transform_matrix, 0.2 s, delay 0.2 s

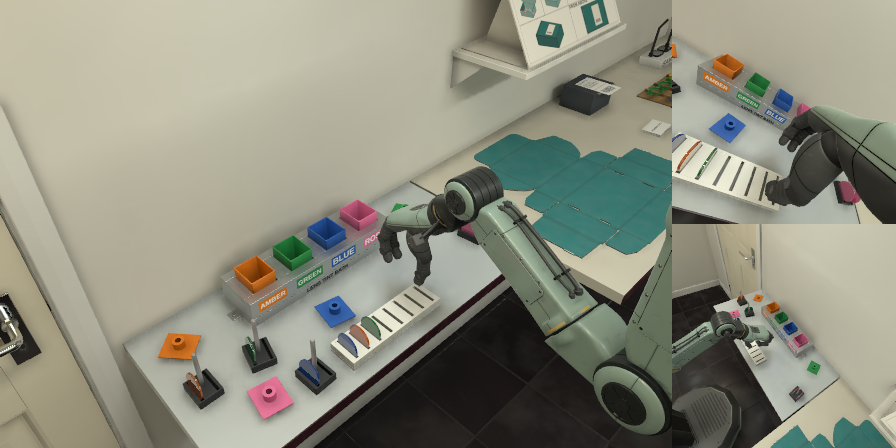R 510 -66 119, 1 1 -100, 97 -23 0, 62, tips 20 16 148, 30 97 150, 8 97 150, -13 49 79. Base. Camera 34 570 843, 57 -54 -62, -71 -70 -4
matrix: 0.232 0.973 0.006 0.510 0.973 -0.232 0.014 -0.066 0.015 0.002 -1.000 0.119; gripper: 0.062; thumb: 0.020 0.016 0.148; index: 0.030 0.097 0.150; middle: 0.008 0.097 0.150; ring: -0.013 0.049 0.079
base: 0.000 0.000 0.000

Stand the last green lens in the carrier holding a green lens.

matrix: 0.244 0.970 -0.002 0.502 0.970 -0.244 0.002 0.023 0.001 -0.003 -1.000 0.094; thumb: 0.019 0.015 0.148; index: 0.030 0.097 0.149; middle: 0.008 0.097 0.149; ring: -0.013 0.049 0.080
